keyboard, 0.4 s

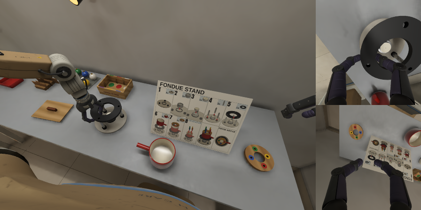R 353 270 192, 8 97 23, -100 8 1, 27, tips 0 -22 146, 0 22 147. L -318 571 391, 2 100 4, 60 -4 80, 30, tips 0 23 146, 0 -24 145. Base. Camera 1463, 0 77 63, 100 0 0

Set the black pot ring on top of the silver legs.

L> f7 x15
